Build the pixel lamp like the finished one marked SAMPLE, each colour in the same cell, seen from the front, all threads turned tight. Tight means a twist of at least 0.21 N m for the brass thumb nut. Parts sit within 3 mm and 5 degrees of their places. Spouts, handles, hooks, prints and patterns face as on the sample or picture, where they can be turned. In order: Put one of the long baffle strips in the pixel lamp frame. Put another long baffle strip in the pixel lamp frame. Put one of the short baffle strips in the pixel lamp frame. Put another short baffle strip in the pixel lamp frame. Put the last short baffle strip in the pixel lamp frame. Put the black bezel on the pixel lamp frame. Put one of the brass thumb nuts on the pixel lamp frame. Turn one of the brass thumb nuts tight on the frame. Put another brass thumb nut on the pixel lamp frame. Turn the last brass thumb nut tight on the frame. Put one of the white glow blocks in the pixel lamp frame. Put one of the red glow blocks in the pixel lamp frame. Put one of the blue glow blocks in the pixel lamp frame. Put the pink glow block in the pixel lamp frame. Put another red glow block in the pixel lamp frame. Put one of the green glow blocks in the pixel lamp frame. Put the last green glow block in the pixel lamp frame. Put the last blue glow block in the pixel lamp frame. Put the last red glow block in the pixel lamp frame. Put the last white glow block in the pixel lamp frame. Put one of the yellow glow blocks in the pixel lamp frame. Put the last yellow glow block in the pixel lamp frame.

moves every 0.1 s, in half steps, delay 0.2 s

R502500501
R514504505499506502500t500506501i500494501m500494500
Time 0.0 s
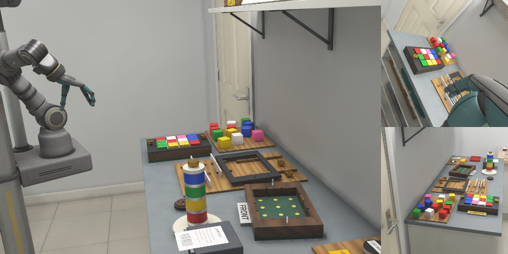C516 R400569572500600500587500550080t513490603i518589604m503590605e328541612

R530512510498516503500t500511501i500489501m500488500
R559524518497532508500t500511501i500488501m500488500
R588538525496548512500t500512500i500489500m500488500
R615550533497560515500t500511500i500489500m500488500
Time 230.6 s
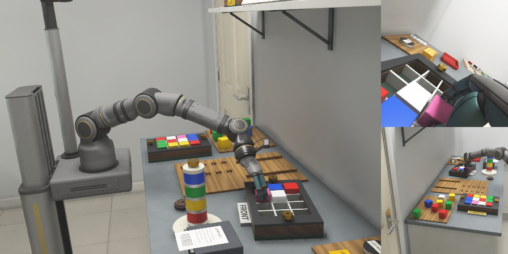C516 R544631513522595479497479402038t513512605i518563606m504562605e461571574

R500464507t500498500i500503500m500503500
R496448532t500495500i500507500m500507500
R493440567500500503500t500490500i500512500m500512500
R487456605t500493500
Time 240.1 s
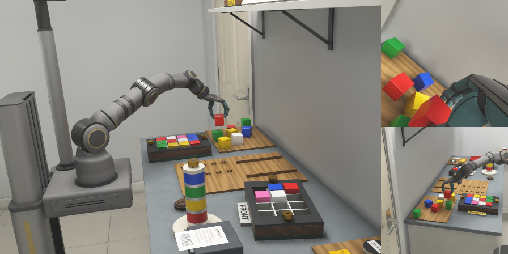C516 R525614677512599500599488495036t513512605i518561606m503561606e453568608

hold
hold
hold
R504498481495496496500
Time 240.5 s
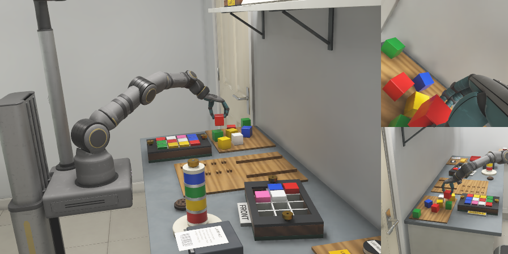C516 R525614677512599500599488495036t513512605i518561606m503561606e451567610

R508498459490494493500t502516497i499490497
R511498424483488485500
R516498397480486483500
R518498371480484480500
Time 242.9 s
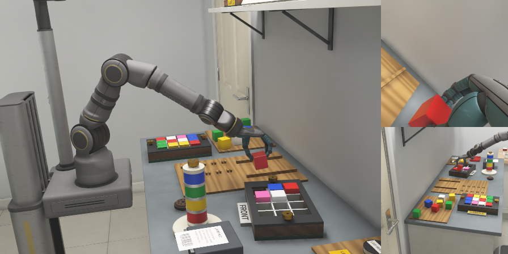C516 R549614544524597500597476504036t513512604i517561605m504561605e442539554

R528500351501508508500
R526502360498508509500
R523506375497508508500
R518516411497506508500
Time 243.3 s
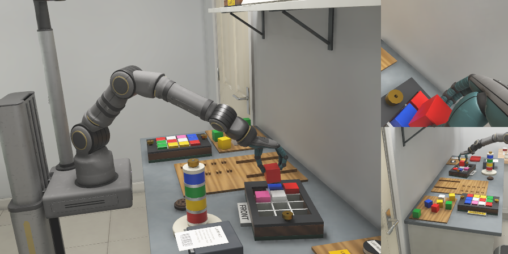C516 R554614517518598502598482500036t512512605i517561605m504561605e450548545

R512526444498504506500
R507522478499502504500
hold
hold
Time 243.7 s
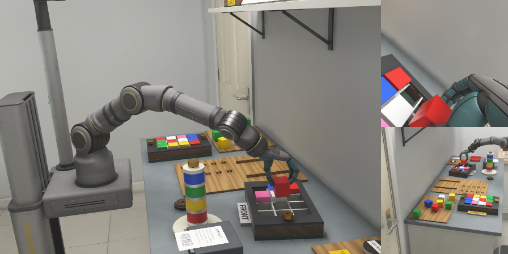C516 R556617502513599500599487497036t512512605i517561605m504561605e457559539

hold
R500498500
hold
R500498500
Rt502516498i501491499m500495499
R500498503
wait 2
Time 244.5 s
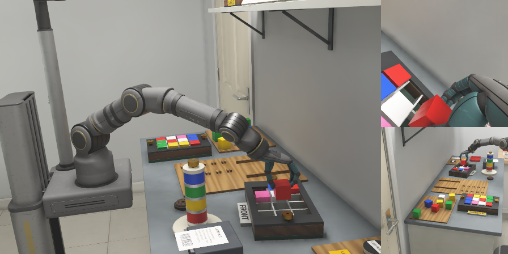C516 R556618501513599500599487496036t512512605i517561605m504561605e458561538

hold
R496506499499500502500
R494516498499500504500
R494528498
R497538500
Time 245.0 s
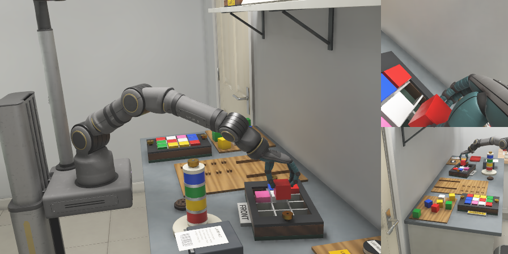C516 R556618502513599500599487496036t513513605i518561606m504562605e458561539

R500544500
R500546500
R500544500
R500538500
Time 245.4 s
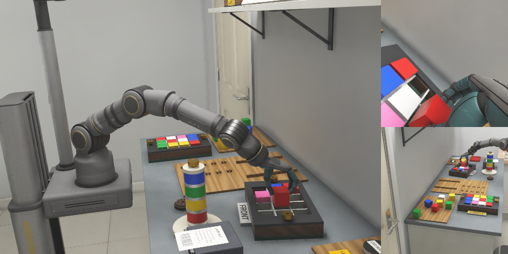C516 R556624501511599499599489496036t513513605i518561606m504562605e459562538

R499526502
hold
hold
R500498500
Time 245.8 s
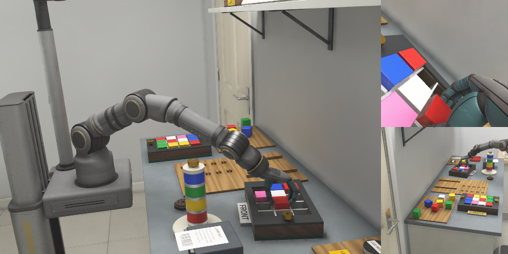C516 R556632501511599500599489496036t513513605i518561606m504562605e459565537

hold
Rt501512498i499493498m500495498
Rt500504500i500497500m500498500
R500496500t500499500i500501500m500501500
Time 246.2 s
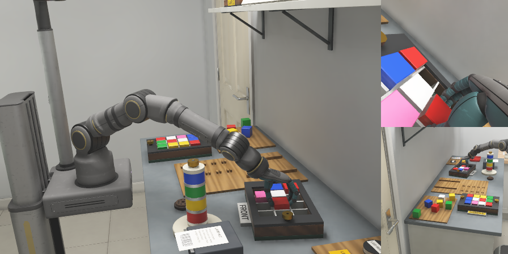C516 R556632501511599500599489496036t513513605i518561606m504562605e459565537

Rt500499500i500502500m500502500
R500492500t500499500i500502500m500502500
R499480502t500498500i500502500m500503500
R500464507t500495500i500506500m500506500
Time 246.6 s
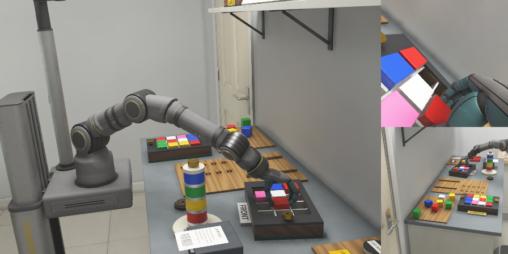C516 R556632501511599499599489496039t513511605i518563606m504563606e459565537

R493448532497492500500t500491500i500512500m500511500
R488442563496482502500t500492500i500512500m500511500
R481456603493470502500i500508499
R475478628493462502500t500498499
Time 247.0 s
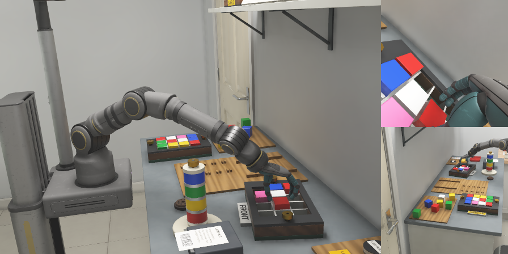C516 R555627503511599499599489497050t513506605i518569606m504569606e458562538

R473494644492458501500
R472498649492456501500
R471500650492456501500
R471500647492456501500
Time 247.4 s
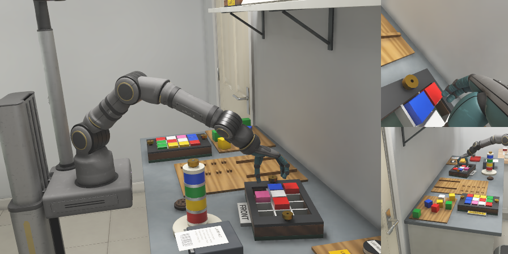C516 R551621523511599497598490519062t513502604i518577605m504577606e453551544

R471500647493456500500
R471500647493456500500t500501500
R472500646493456500500
R472500646494456498500
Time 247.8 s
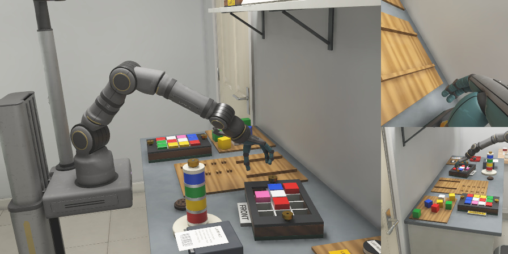C516 R546621550512599494589492545063t513501604i518577605m504577606e448544550

R472500646494456498500
R469500646492456497500
R471500647492456497500
R471500647494456495500
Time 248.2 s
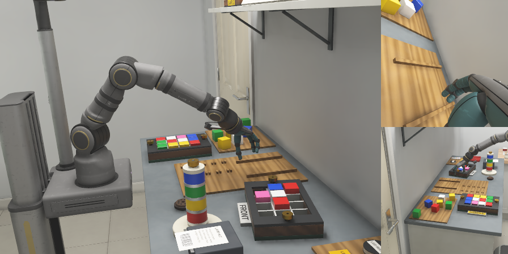C516 R541621576515599493574494567062t513502604i518577605m504577606e447542556

R472500646494458495500
R470500645495458494500
R470500645496456495500
R470498645496456495500
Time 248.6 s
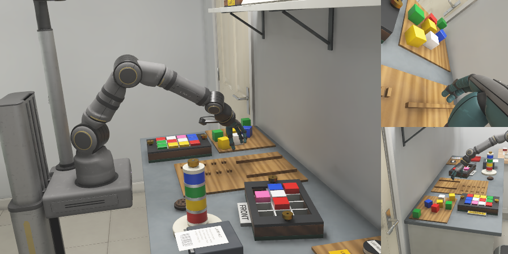C516 R536621602519598493553496585062t513502604i518577605m504577606e448542562

R470500645495456494500
R470500645496456492500
R470500645496456492500
R470500645498458493500
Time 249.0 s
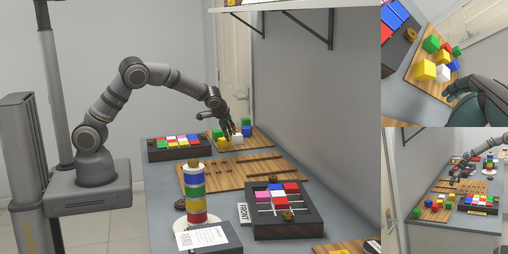C516 R531621629524597495528498596062t513502604i518577605m504577606e452545570

R470500645499458492500
R472500643499458492500
R473502634499458492500
R477508619500464493500
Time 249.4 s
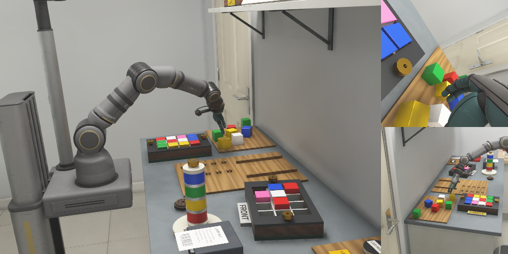C516 R526622655529596500502499600062t513502604i518577605m504577606e457552581

R483520584502474494500
R490526550502484497500
R496520519
R499510504
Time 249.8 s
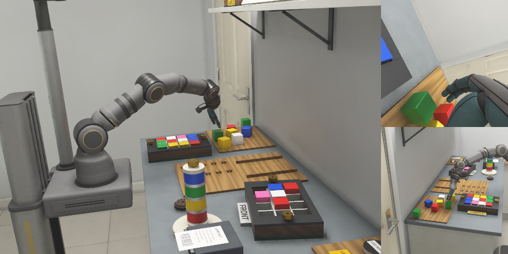C516 R522623677533594507479500598062t513502604i518577605m504577606e460564594

hold
hold
hold
hold
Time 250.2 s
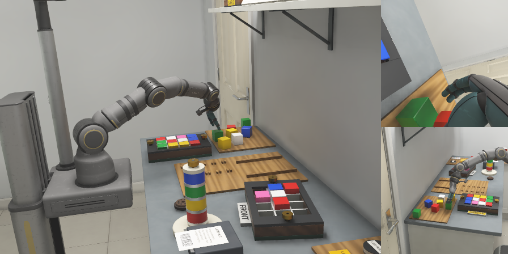C516 R521626680533594508476500597062t513502604i518577605m504577606e461567596

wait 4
R502514497t500507500i500494500m500495499
R502528497500498500500
R502538497t500507500i500494500m500495500
R501532498t500505500i500494500m500495500
R501520498t499505500i500495500m500495500
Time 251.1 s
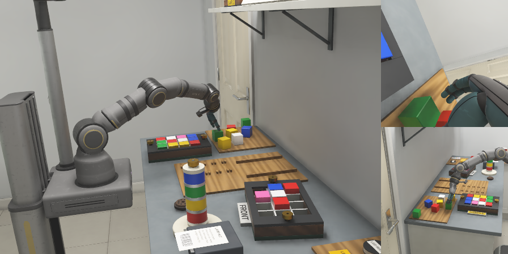C516 R521628680533594508476500597054t513507604i518573605m504573605e462568596

Rt499505500i500495500m499495500
Ri500495500m499495500
Rt500504500i500495500m500495500
Rt500504500i500495500m500495500
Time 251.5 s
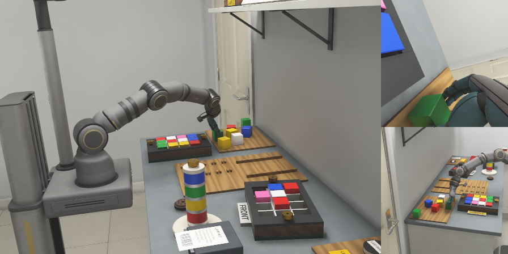C516 R522633680533594508475500597042t513512604i518567605m504568605e463570596

Rt501500500i499500500m500501500
Rt501506500i499497500m500499500
R500500497t501511498i499494499m500498499
Rt501514498i500491499m500496499
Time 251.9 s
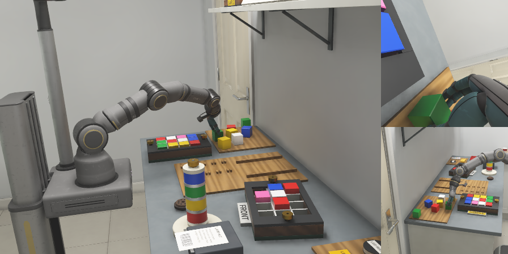C516 R522633680533594508475500597038t512513604i518564605m503564605e463570596

hold
Rt500513498i500490498m500494499
hold
hold
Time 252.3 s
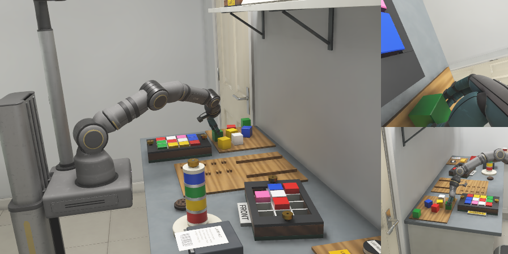C516 R521633680533594508475500597036t513515604i518564606m503564605e463569596

R501486498
R501468498
R501438498
R501416488500502500500
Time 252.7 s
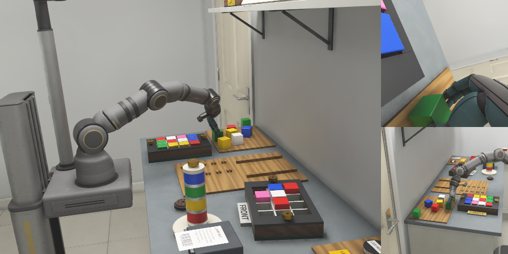C516 R522632680533594508475500597036t512514604i518563605m503563605e463569596

R507408453500512500500
R514420413500524500500
R523448375500536500500e463406428
R526476357500540500500
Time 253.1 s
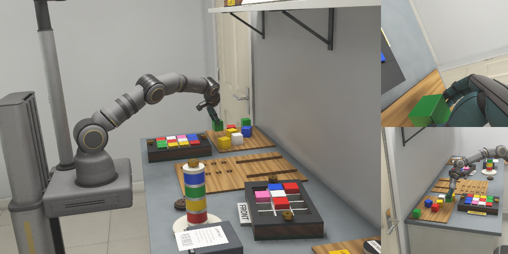C516 R522618676533594507479500598036t512514604i518563605m503563605e460564594

R527494349500542500500
R527498346500542500500
R527498346499544502500
R528498347499544502500
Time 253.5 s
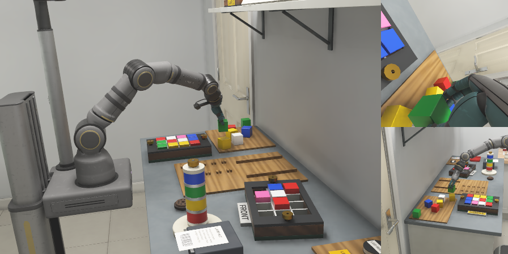C516 R527614651535594499503500600036t512514604i518563605m503563605e454548581

R528500347499544502500
R528500347500542500500
R528498347500542500500
R528498347500544500500
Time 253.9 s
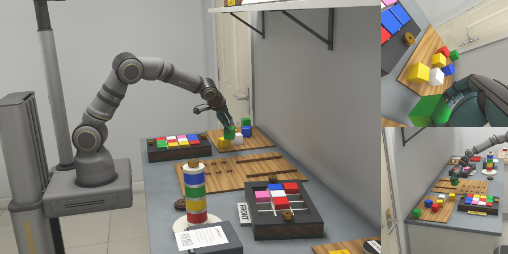C516 R532614623533594490530500595036t512514604i518563605m503563605e447541571

R527498349497544500500
R527500349497544500500
R529500350499542502500
R528500347500542500500
